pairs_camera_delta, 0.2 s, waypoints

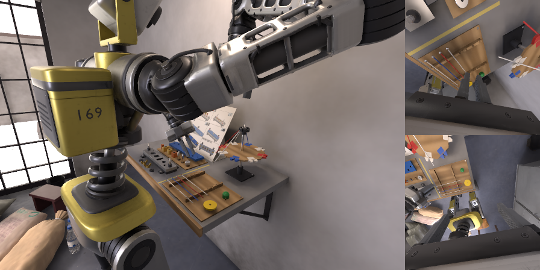R 75 -120 538, -17 96 22, 62 28 -74, 110. L -49 72 802, 42 91 1, 91 -42 -7, 14. Base. Camera 454, 3 -95 -32

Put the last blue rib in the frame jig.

R: position x=+0 y=+0 z=+0 | L: position x=-27 y=+25 z=-3 rotation rx=-14.1 ry=-15.9 rz=+1.8 | base forward=+0 left=+0 turn_left=+0.0
